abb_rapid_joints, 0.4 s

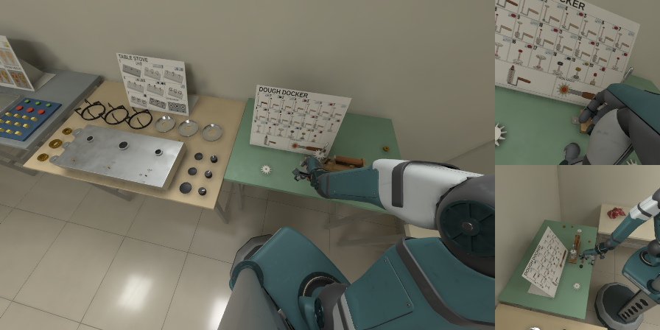R joints -43 16 143 -21 32, 354 315 121, -11 34 -94, 95 30 0, 23, tips 16 20 106, 17 72 107, 6 43 73. Torso joints 691. Base. Head 50 62. Camera -19 222 763, 30 36 -88, 76 -65 0
MoveAbsJ [-42.9,16.3,143.1,-20.8,32.4], vmax, fine, tool0;
g_MoveTo 22.7;
Set_thumb [16.3,20.2,106.2];
Set_index [16.8,72.2,107.3];
Set_middle [6.5,43.5,73.3];
Set_torso [690.6];
Set_base [0.0,0.0,0.0];
Set_head [49.6,62.1];

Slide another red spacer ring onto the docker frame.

MoveAbsJ [-32.9,33.7,142.5,-40.5,40.0], vmax, fine, tool0;
g_MoveTo 19.2;
Set_thumb [16.3,22.2,106.3];
Set_index [16.7,69.5,107.0];
Set_middle [6.5,43.4,73.3];
